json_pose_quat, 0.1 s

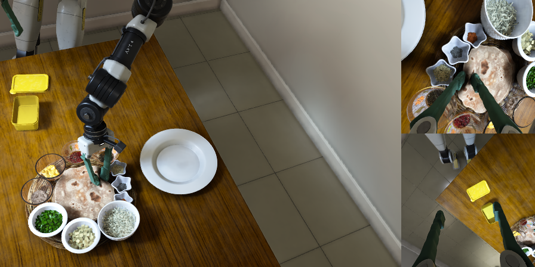R 353 32 247, 0 0 -100, 0 100 0, 124. L 673 459 28, 32 13 -94, 80 -56 20, 16. Camera 1305 736 1202, -60 -1 -80, -19 97 13
{"right": {"position": [0.353, 0.032, 0.247], "rotation": [0.001, 0.000, -1.000, -0.001], "gripper": 0.124}, "left": {"position": [0.673, 0.459, 0.028], "rotation": [0.020, 0.866, 0.468, 0.176], "gripper": 0.016}}

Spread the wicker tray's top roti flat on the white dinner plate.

{"right": {"rotation": [0.003, 0.000, -1.000, -0.001]}, "left": {"position": [0.672, 0.459, 0.028], "rotation": [0.012, 0.867, 0.467, 0.173], "gripper": 0.011}}
